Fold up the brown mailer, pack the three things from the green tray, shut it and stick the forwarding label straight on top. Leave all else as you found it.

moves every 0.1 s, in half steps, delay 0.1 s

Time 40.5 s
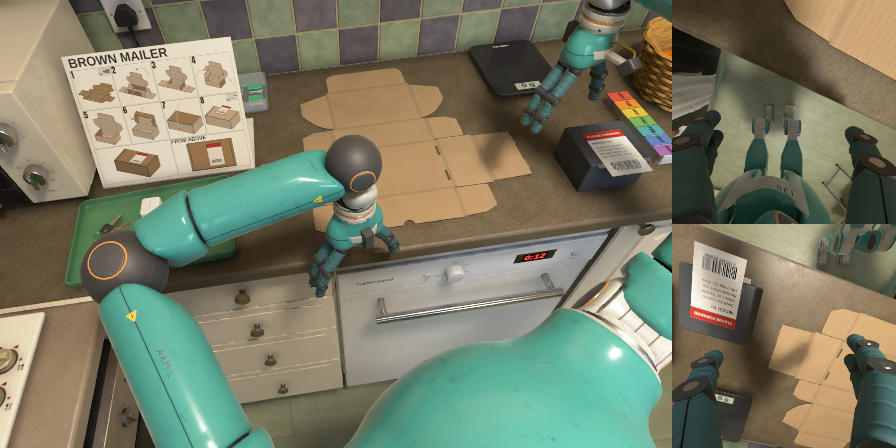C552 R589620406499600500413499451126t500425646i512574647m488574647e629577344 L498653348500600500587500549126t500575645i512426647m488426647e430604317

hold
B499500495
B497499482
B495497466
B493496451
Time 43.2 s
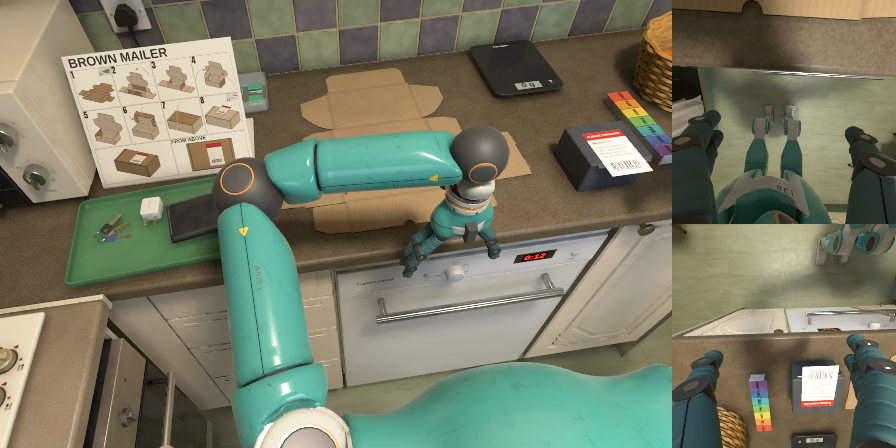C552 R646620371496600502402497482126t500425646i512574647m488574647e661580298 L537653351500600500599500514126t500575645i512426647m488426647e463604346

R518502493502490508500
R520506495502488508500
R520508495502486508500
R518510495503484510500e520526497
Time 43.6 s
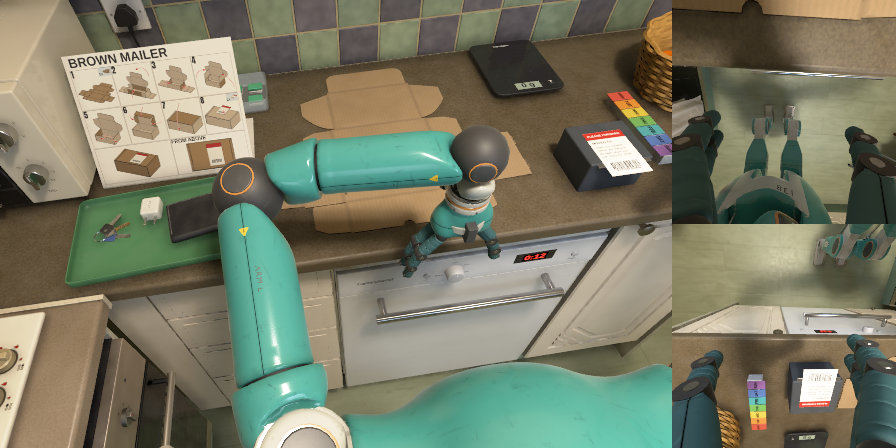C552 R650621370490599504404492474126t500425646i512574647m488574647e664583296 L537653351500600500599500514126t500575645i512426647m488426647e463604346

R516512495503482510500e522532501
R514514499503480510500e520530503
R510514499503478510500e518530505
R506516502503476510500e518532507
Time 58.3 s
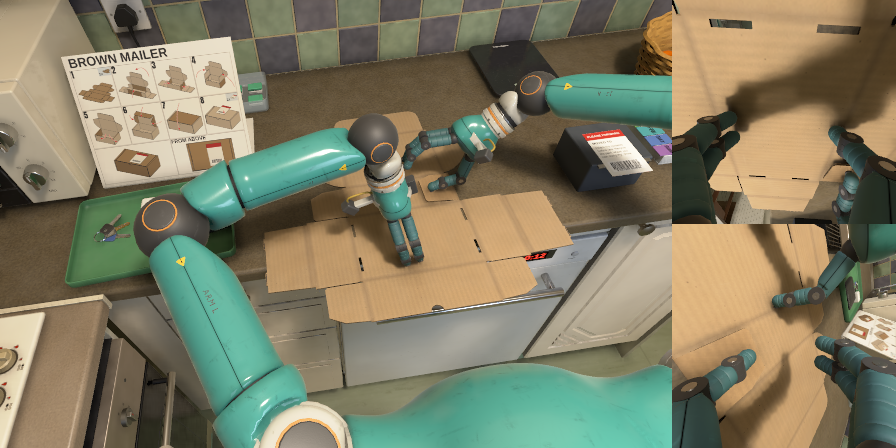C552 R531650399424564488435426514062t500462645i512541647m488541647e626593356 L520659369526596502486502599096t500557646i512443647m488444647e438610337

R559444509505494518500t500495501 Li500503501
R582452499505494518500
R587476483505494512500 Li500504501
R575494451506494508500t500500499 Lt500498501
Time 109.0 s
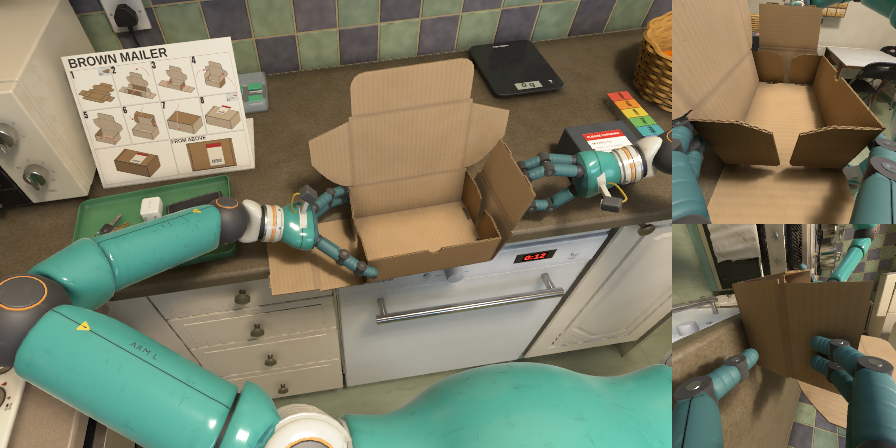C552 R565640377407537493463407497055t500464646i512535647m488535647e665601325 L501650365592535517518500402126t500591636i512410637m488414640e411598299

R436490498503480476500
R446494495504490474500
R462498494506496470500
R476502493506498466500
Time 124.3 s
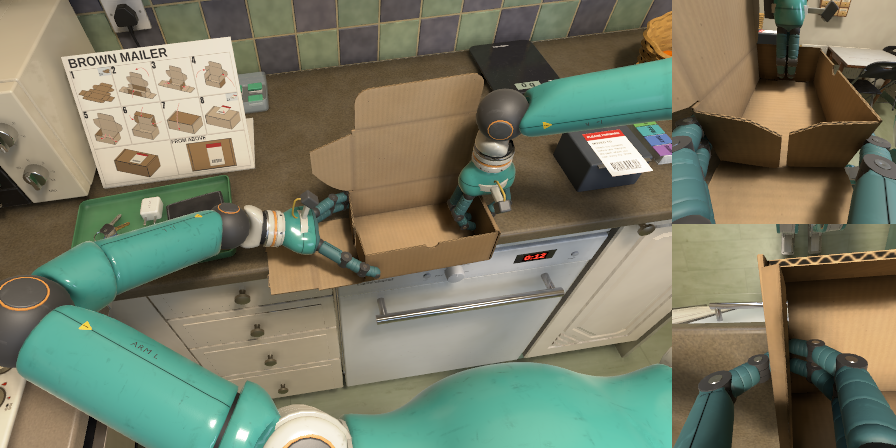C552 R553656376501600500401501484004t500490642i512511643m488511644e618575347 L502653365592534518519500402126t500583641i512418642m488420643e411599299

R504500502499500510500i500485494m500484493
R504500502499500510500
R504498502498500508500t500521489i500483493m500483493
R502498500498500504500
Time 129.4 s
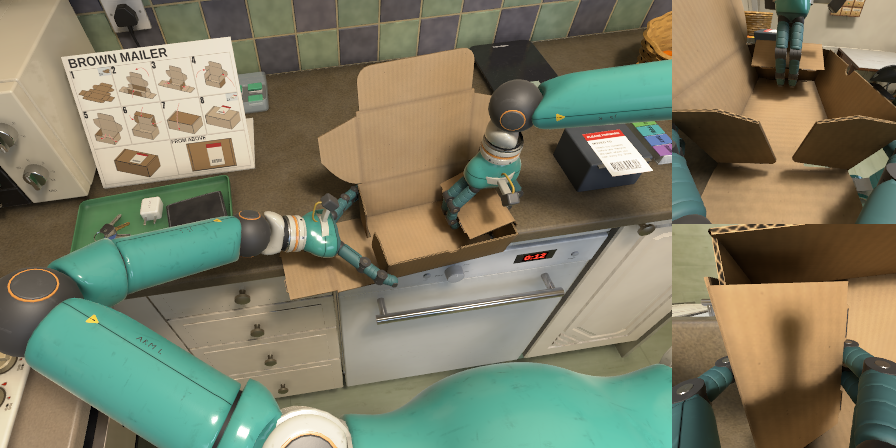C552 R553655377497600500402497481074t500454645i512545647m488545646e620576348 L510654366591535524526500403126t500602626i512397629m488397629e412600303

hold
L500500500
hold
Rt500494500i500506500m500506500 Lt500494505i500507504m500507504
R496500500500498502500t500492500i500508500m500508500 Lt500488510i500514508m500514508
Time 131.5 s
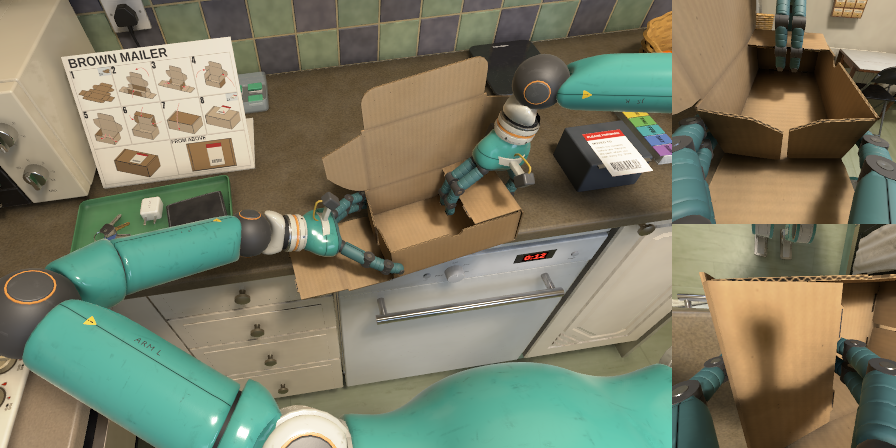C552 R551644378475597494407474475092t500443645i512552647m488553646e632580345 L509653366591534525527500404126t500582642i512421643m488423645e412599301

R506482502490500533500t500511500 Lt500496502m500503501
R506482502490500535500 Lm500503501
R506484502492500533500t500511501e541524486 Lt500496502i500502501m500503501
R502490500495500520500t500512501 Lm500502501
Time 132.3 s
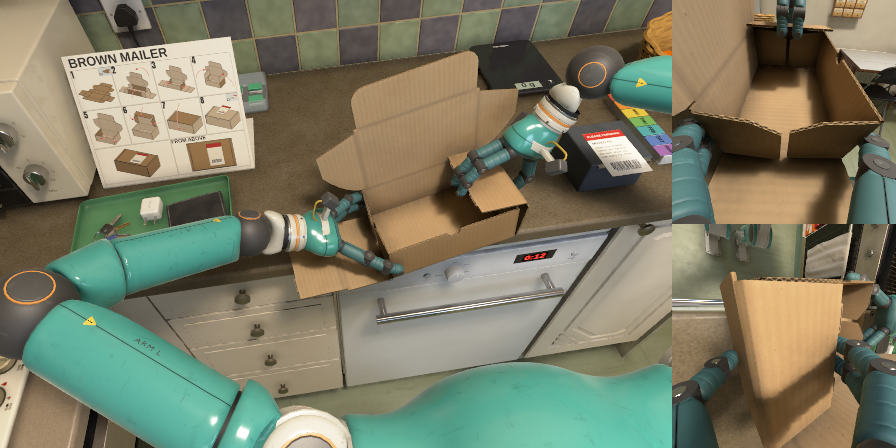C552 R553640379450585487418448478093t500444645i512554647m488554646e643586342 L509652366591534525527500404126t500583641i512417642m488421644e412599301

R494498498t500505503i500508500m500507501
R490496497500500502500t500504502i500509500m500509500
R490496497t500503502i500509500m500508500
R492498496t500503501i500503500
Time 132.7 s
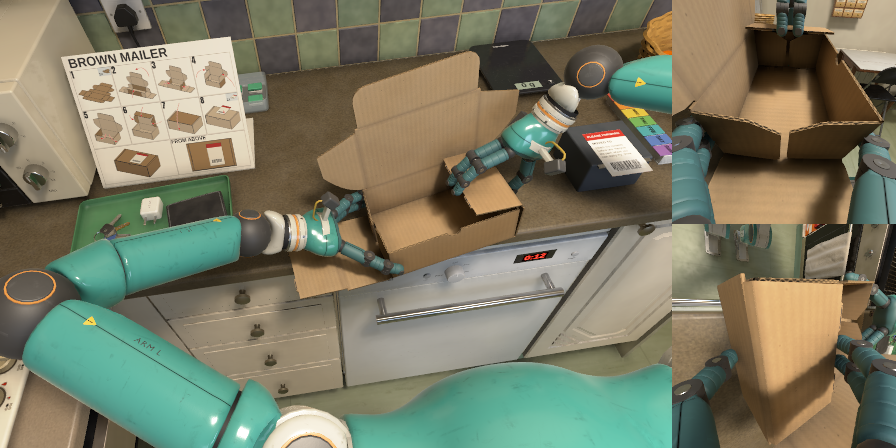C552 R552639378450585487417448478105t500441647i512562647m488562647e642586342 L509652366590534525527500404126t500583641i512417642m488420644e412599301

R492498498500500500500t500503501i500499500m500501500
R492496498t500503500m500498500 Lm500503501
R494496498498500504500t500503500
R498494498497500510500t500503500
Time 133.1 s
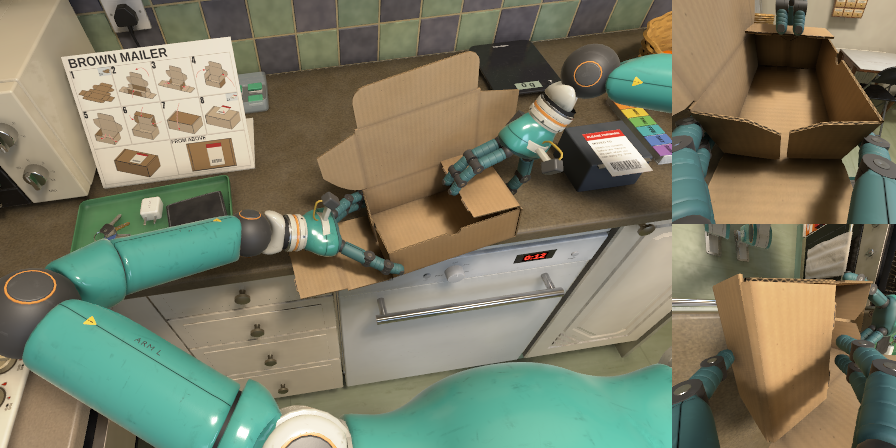C552 R551639378449585487418448478108t500437646i512562647m488562647e642586342 L509652366590534525527500404126t500583641i512417642m488421644e412599301

R504492500495500518500
R508490502494500526500t500505501
R510490503492500531500t500506501
R512490503492500533500
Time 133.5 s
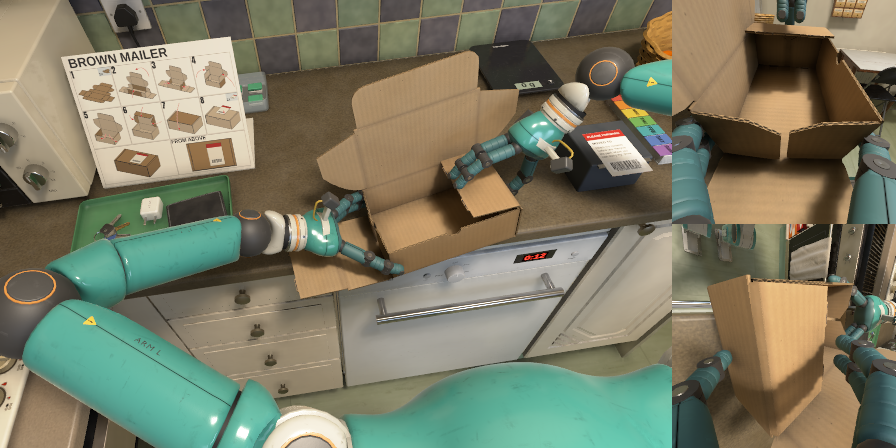C552 R553637379436575483428434481109t500435645i512562647m488562647e648591340 L510652366591534525527500404126t500583641i512417642m488421643e412599301

R508492502493500524500t500507501
R502496500497500512500
hold
Rt500507501
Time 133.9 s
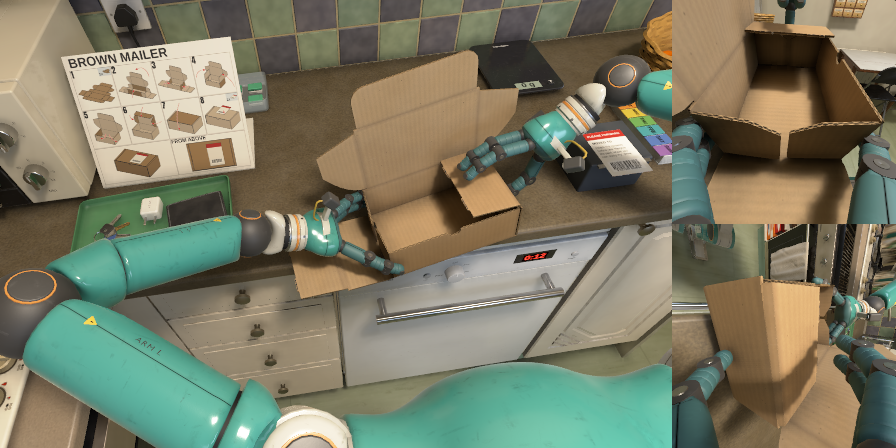C552 R554636379429567481435426483109t500436645i512562647m488562647e651594339 L509652366591534525527500404126t500583641i512417642m488421643e412599301

Rt500506501i500499500
R498502500t500502501i500491500m500492500 Lt500498501i500502501m500501501
R500506504500500500500t500501501i500488500m500489500 Lt500501500i500499500m500499500
R502510508500498498500t500501500i500488500m500489500 Lt500502499i500498499m500499499
R505512510500498498500i500488500m500489500 Lt500502498i500498498m500498498
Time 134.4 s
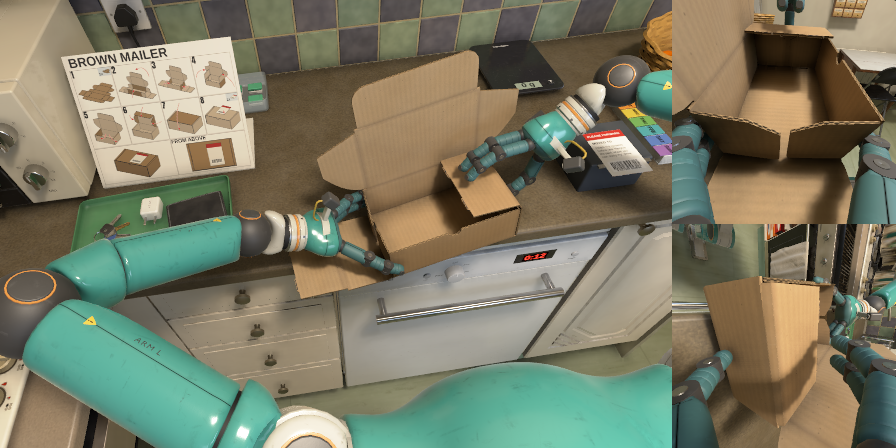C552 R555636380429568481435427482101t500435645i512553647m488554647e651594340 L510652366591534525527500404126t500585640i512415641m488419643e412599302

R505512510500498498500i500488500m500489500 Lt500502498i500498498m500497498
R504512508502498498500i500488500m500489500 Lt500504496i500495495m500494495
R504514506502500498500i500495500m500490500 Li500497497m500494496
R504516504500500496500i500496500m500495500 Li500500498m500495496
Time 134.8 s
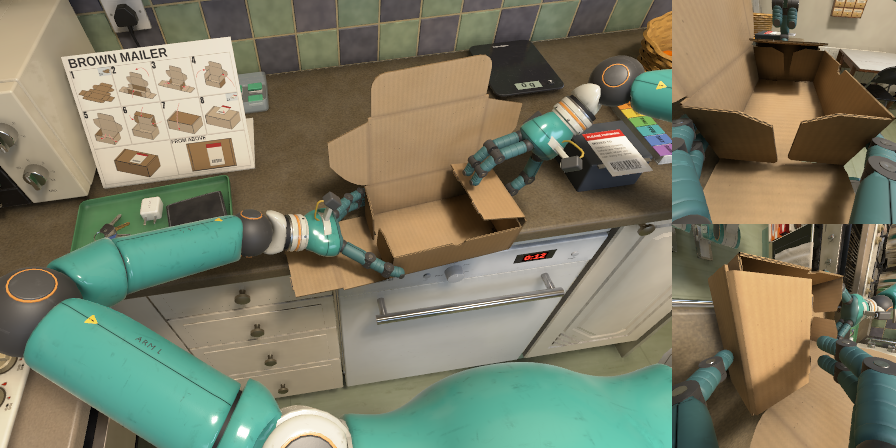C552 R556639382430569481434428481086t500437645i512539647m488541647e650595341 L510653366591534525527500404126t500591636i512409636m488414639e412599302

R504518500500500496500t500510501i500497500 Li500503501m500498499
R502518500t500525500i500486498m500489498 Lt500492505i500503502m500506504
R504518500502500498500t500534498i500480496m500481496 Lt500483509i500509505m500514507
R504516500502500496500t500521499i500486498m500487498 Lt500475512i500516509m500520509
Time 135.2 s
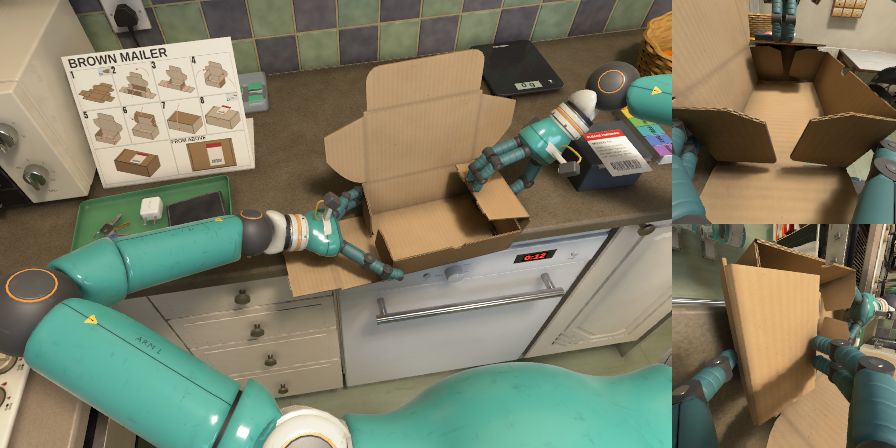C552 R556643382432571481432429481063t500452646i512531646m488533646e650596341 L510653366591534525527500404126t500591635i512408634m488413639e412599302

R502514500502500494500t500513498i500489499m500489499 Lt500481508m500515506
R498512500503500490500t500506499 Lt500490505i500509504m500511505
R496512500503500486500t500502500i500497501m500498501 Lt500496502i500501500m500506503
R496512498503500486500 Lt500500501i500496498m500503502
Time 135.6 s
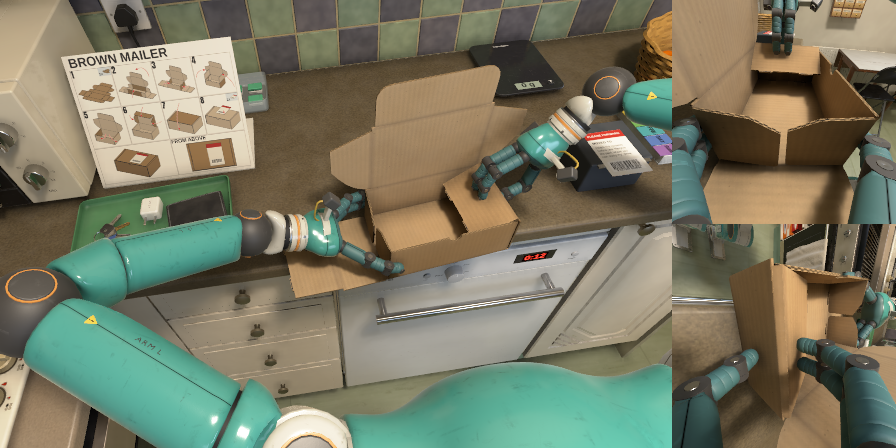C552 R557646382437575482427434480037t500465644i512519644m488520644e648595342 L510653366591534525526500404126t500580641i512420641m488421642e412599302

R498514498503500486500t500502500i500497501m500498501 Lt500501500i500494497m500501501
R498514500505500486500i500496500 Lt500503499m500501501
R498512500503500490500 Lt500503499m500501500
Ri500497500 Lt500502499i500499500m500500499
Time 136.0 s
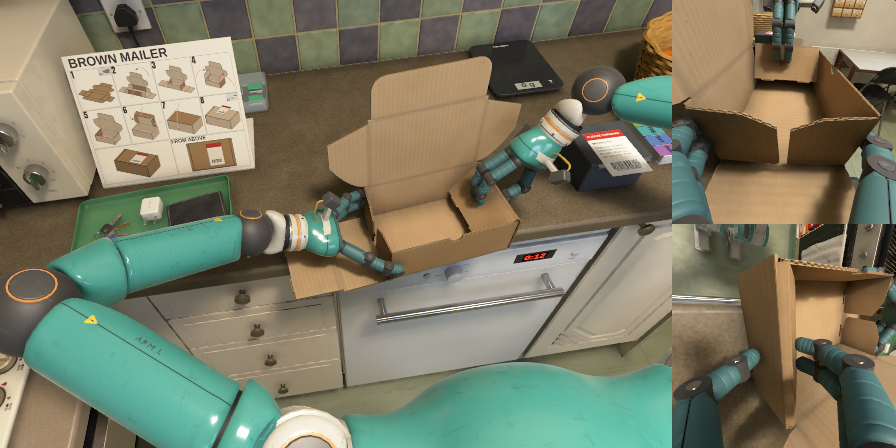C552 R557649382445582485421443478035t500466645i512518646m488519646e646593343 L510653366591534525527500404126t500585639i512414638m488418642e412599302

Li500499500m500499500
Rt500500501 Li500499499
Rt500499501m500500501 Lm500499500
Ri500499500 Lt500499501i500499500m500501501
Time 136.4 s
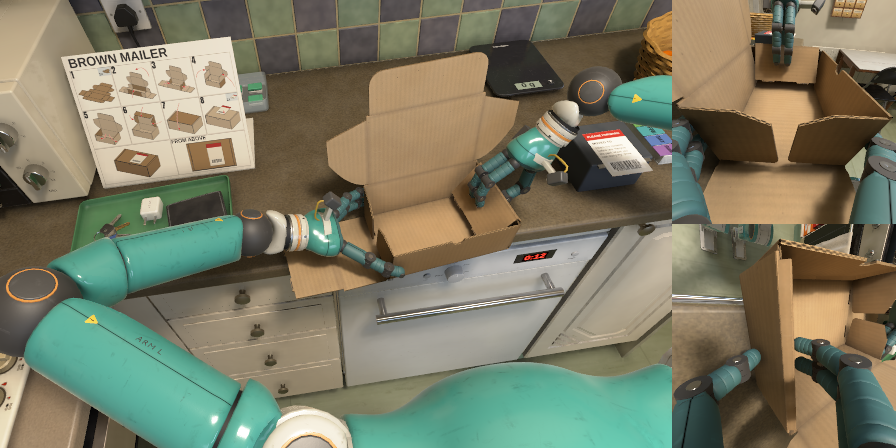C552 R557649382446583485420444478034t500466645i512517646m488518646e646593343 L510653366591534525527500404126t500588638i512411637m488415640e412599302

Rt500499500 Lm500501500
Rm500501500 L500498500
Lt500498501
hold
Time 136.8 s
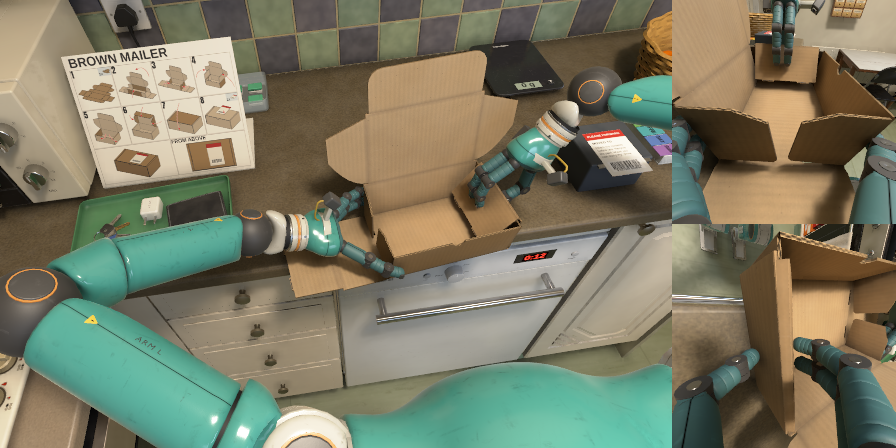C552 R557649382446583485420444478036t500465645i512517646m488518646e646593343 L510652366591534525527500404126t500589637i512408636m488414640e412599302

hold
hold
R500506496503500488500t500502500m500499500 Li500504502
R500510494506500474500t500505499i500497499m500497499e474470504 Lt500495503i500509505m500504503
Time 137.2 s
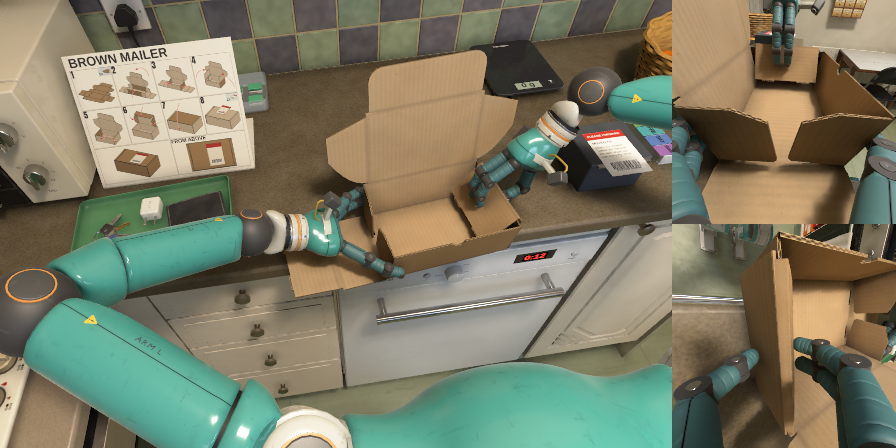C552 R557650382449585486418447477036t500465645i512517646m488519646e645592344 L510652366591534525527500404126t500589637i512409636m488414639e412599302

R500512494508500469500t500508499i500494498m500494498e464464506 Lt500492504i500513506m500507503
R500510496508500471500t500508499i500493498m500494498 L498498500t500491504i500513506m500507503
R500512494508500471500t500508499i500492499m500494499 L500498500t500491504i500510505m500507503
R500512494508500469500t500507499i500493499m500495499 L502500500500498500500i500506503
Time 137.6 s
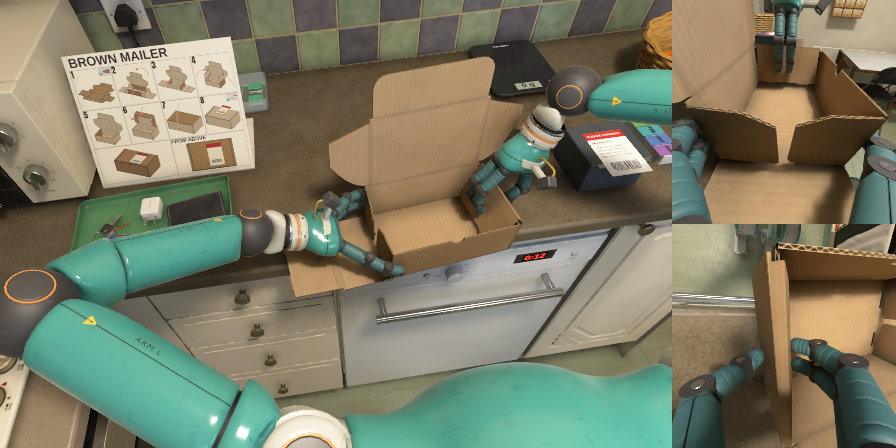C552 R557653381469595491409468475023t500472644i512512645m488513645e637585345 L510652366591534525527500404126t500584639i512417640m488419642e412599301

R500510496508500469500t500504500i500495500m500496500 Lt500495503
R498510498508500471500t500502500i500497500m500498501
R496510498508500471500t500500501m500500501 Li500505502m500502501
R496508500508498471500i500499500m500500501 L500500502
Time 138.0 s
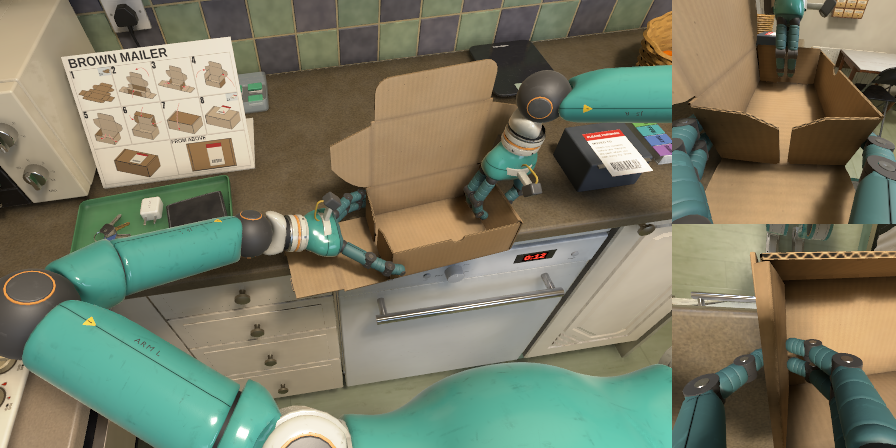C552 R558655380491600498404491474018t500474645i512509645m488510645e627579347 L510652365590534526527500404126t500584640i512418641m488420642e412599301

R498508500508500471500i500500501 Li500505503
R498510498508500471500 Lm500503501
R498506500505500484500t500499500i500499500
R500502500m500500501 Lm500503502
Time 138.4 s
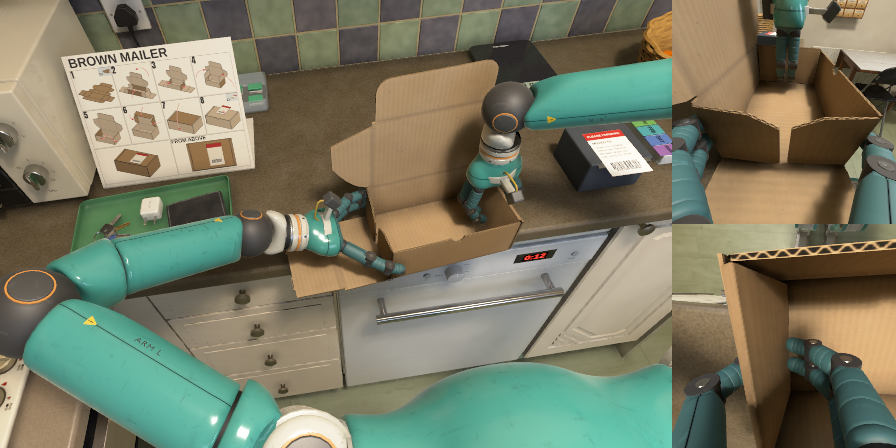C552 R557656380510599503404510474020t500474645i512510646m488510646e617576349 L510652366590534526527500404126t500583640i512419641m488420642e412599301

R502500500500500500500i500498500
Lt500495503m500503502
Rt500502500i500498500m500499500 Li500505503m500504502
R504500502498500504500t500509498i500493497m500494497 Li500504502m500503501
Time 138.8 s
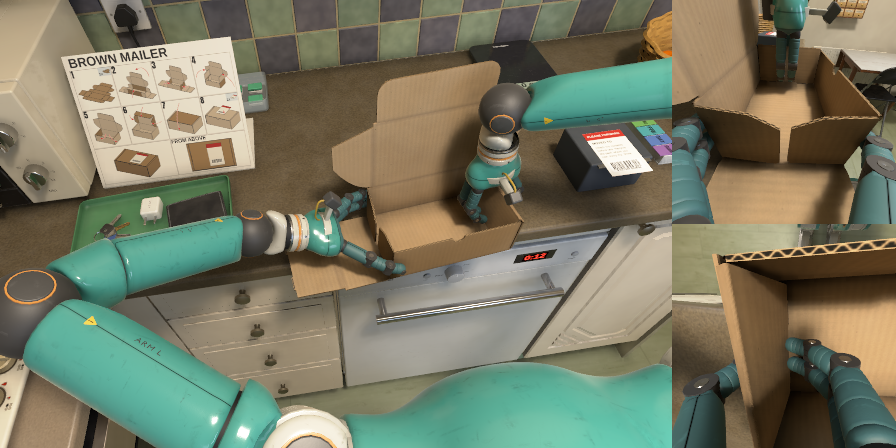C552 R558656380510599503404510474020t500473645i512509647m488510647e617576349 L510652366590534526528500404126t500583641i512420642m488420643e412599301

R508500502497500510500t500516495i500488495m500489495 Lt500496502i500502501m500502501
R510502501497500512500t500520492i500484492m500486493 Lt500497502i500499500m500501501
R508500502497500512500t500515494i500487494 Lt500498501i500498499
R506498502497500512500t500515495i500487495m500490496 Li500498499m500501501
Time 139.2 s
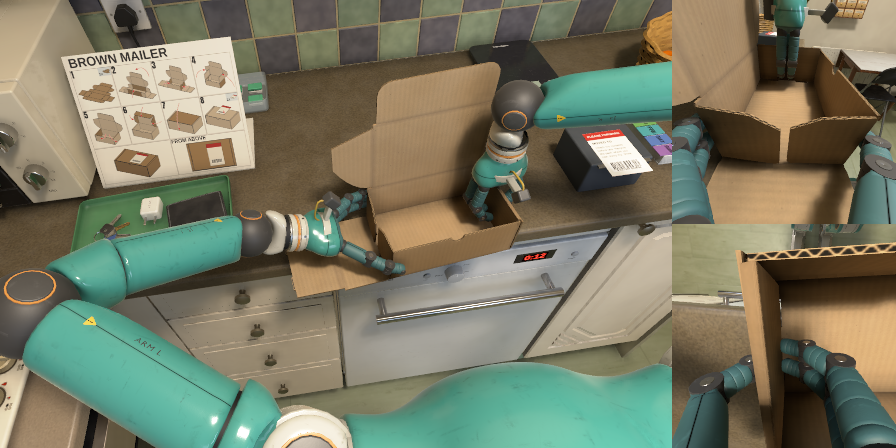C552 R559656381502600500404502474004t500482643i512503644m488503643e623578348 L510652366590534526527500404126t500583641i512418641m488420643e412599301

R508500504497500512500t500514495 Lt500499500m500501500
R510500503497500512500i500487494m500489496 Li500497498
R510500503497500512500t500515495i500485493m500488495 Lt500499501i500498499m500503501
Lm500502501
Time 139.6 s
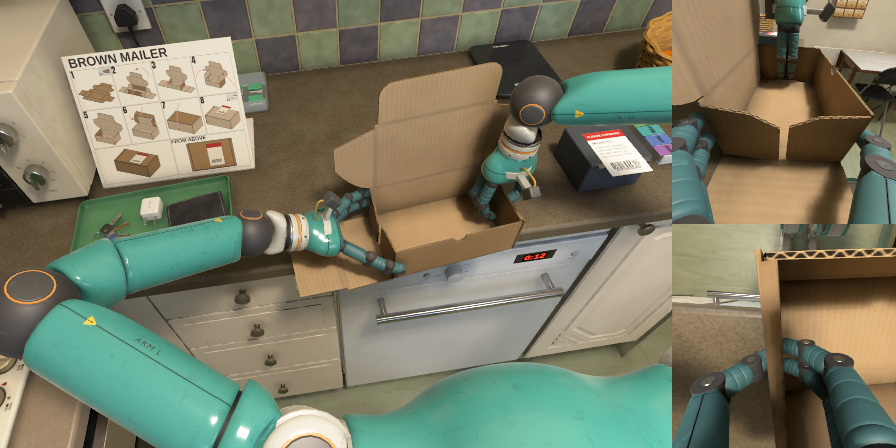C552 R561656381492600498404492474004t500482643i512503645m488503645e629580347 L510652366590534526528500404126t500582641i512416640m488420643e412599301

hold
hold
hold
R500506500502500494500
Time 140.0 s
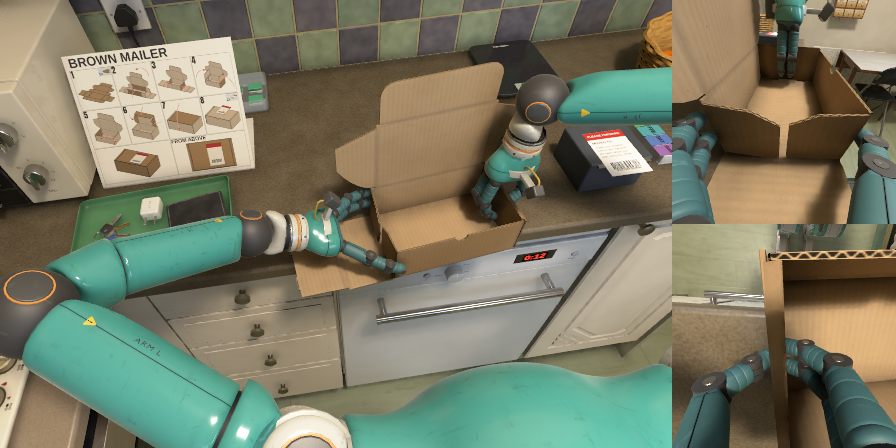C552 R561656381492600498404491474004t500482644i512503646m488503645e629581347 L510652366590534526528500404126t500582642i512415640m488421643e412599301

R498510498503500490500m500487493
R498512498503500488500e472486504
R500516500503500486500
R500520500503500486500
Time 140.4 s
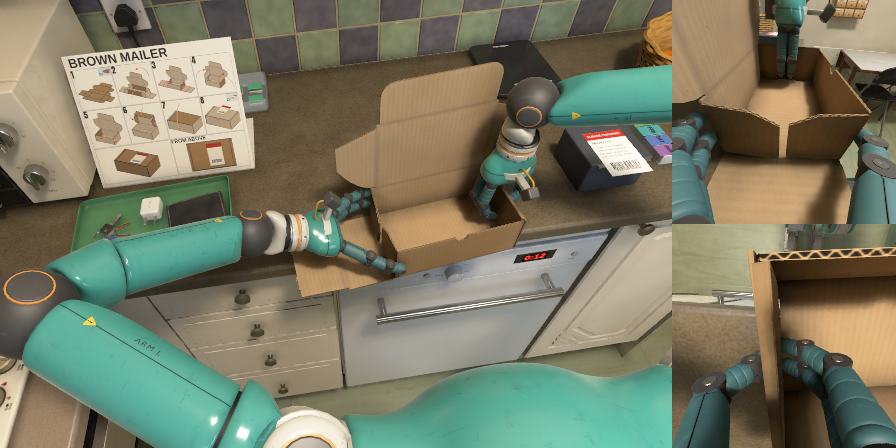C552 R561657381500600501404501474003t500482644i512502645m488502644e624578347 L510652366590534526528500404126t500582642i512415640m488421643e412599301

R500524500501500486500
R500526500501500486500t500517493m500489495
R502528500503500488500
R504526500502500492500
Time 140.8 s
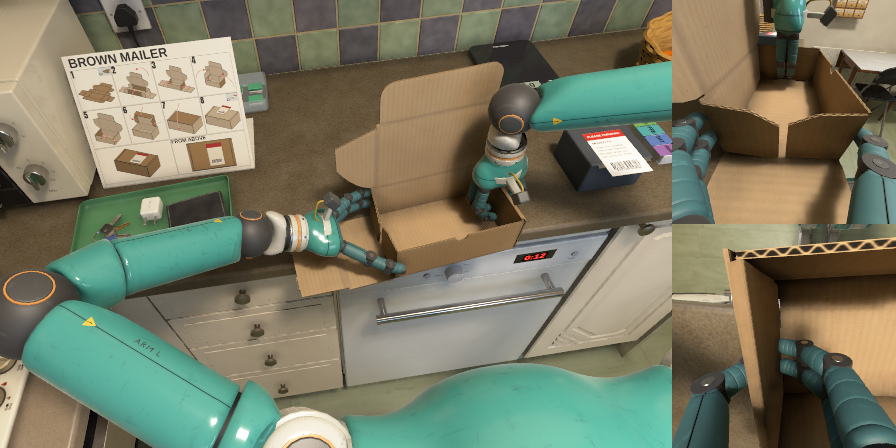C552 R560658381510599504404511474003t500480644i512501644m488501643e618576348 L510652365590534526528500404126t500582642i512415640m488420643e412599301

R504524500
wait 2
Rt500516494i500491496m500493497
Rt500514495i500492497m500494498
Rt500513496i500493498m500495499
Rt500512496i500494498m500496499
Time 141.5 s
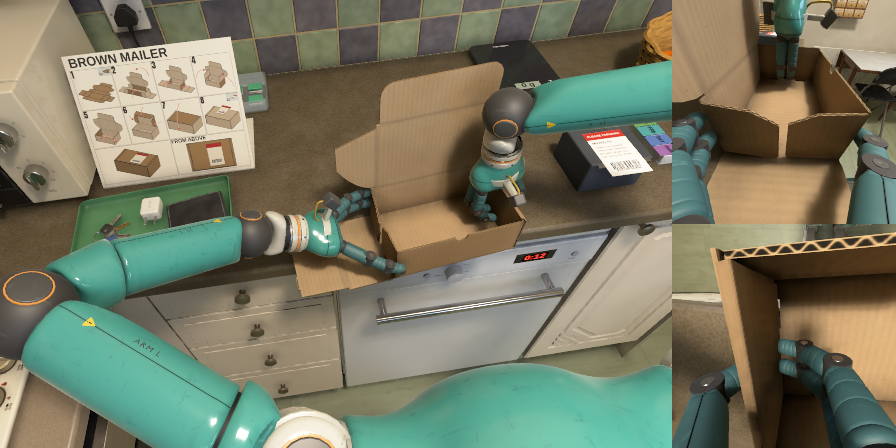C552 R560658381512599504404512474004t500480644i512501644m488501643e617576349 L510652365590534526528500404126t500582642i512415640m488420643e412599301

Rt500511497
Rt500510497
hold
Rt500510497m500496499
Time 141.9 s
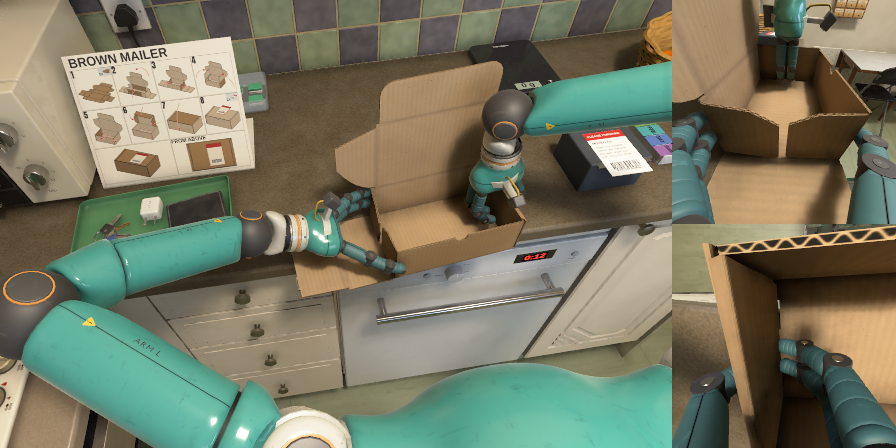C552 R560659381511599504404512474004t500480644i512501644m488501644e617576349 L510652365590534526528500404126t500582642i512415640m488420643e412599301

Ri500494498
hold
L502500502
R504512500 L506500502
R504508500 L508500504
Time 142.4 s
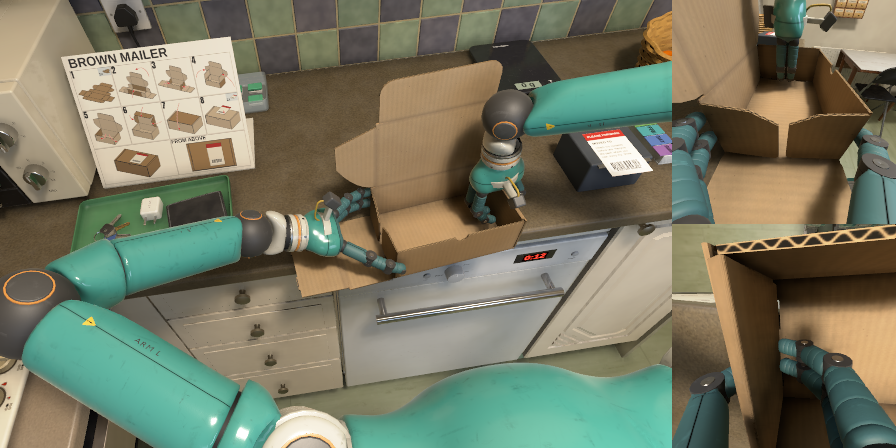C552 R560659381511599504404512474005t500480644i512501644m488501644e617576349 L510652366590534526528500404126t500582642i512415640m488420643e412599302

R504506500 L510500503
R504504500 L512500503
Rt500509497m500495498
hold
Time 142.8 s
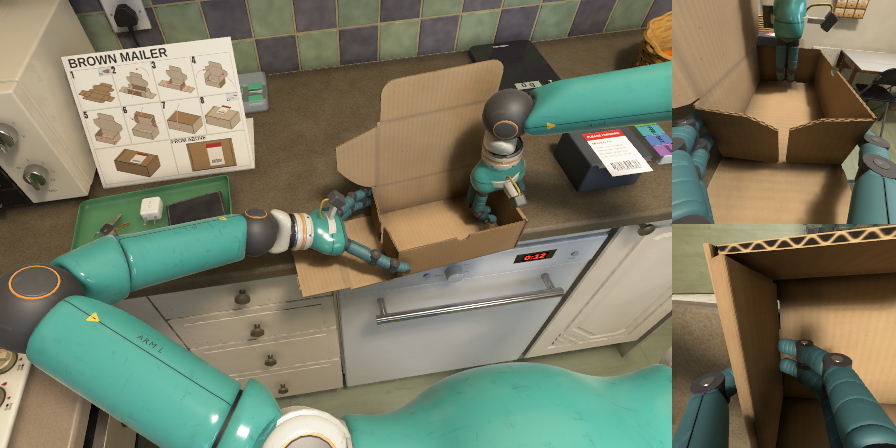C552 R561659381512599504404512474005t500479645i512501645m488501644e618576349 L512652366590534526528500404126t500583641i512415640m488419643e413599303

hold
Rt500501500i500505503m500505503
Rt500501500i500506503m500506503 L502502502
Rt500501500i500507503m500507503
Ri500508503m500508503
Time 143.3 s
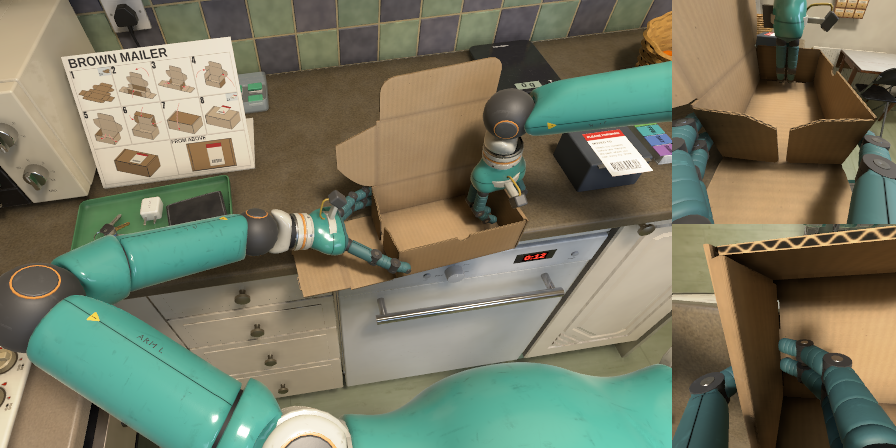C552 R561659381512599504404512474007t500478645i512502646m488503645e618576349 L512652366590534526528500404126t500583641i512415640m488419642e413599303

Ri500508503m500508503
hold
hold
hold
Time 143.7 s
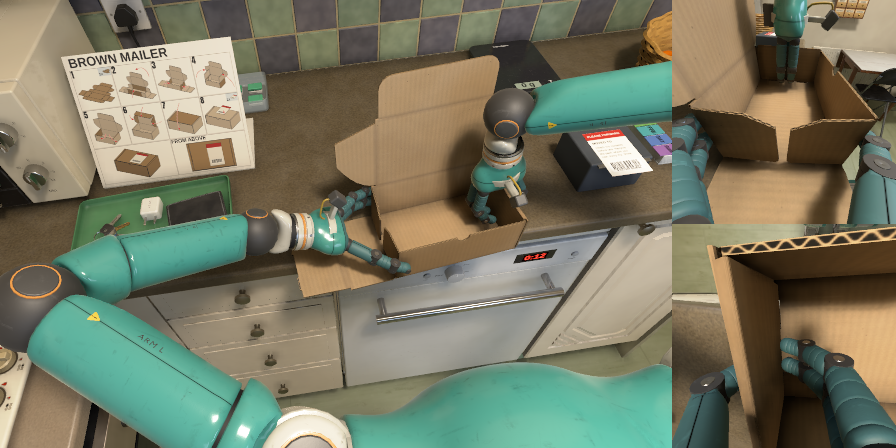C552 R561658381512599504404512474009t500478645i512504646m488505646e618576348 L512652366590534526528500404126t500584641i512414639m488418642e413599303

hold
R500506502t500501500i500500501m500500501
R502504502t500501500i500499500m500499500
R504502502t500498500i500502500m500502500
R506502502t500497500i500504500m500504500
